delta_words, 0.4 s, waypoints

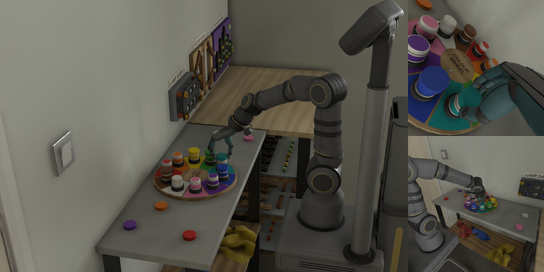R 30 883 1653, 0 100 -1, -99 0 14, 32, tips 13 17 104, 18 61 105, 3 61 105. Base. Camera 952, -2 44 90, 100 4 0

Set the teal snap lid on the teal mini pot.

R down 9 tipaway 0 close 15t500513497i500492498m501496499 B501499500
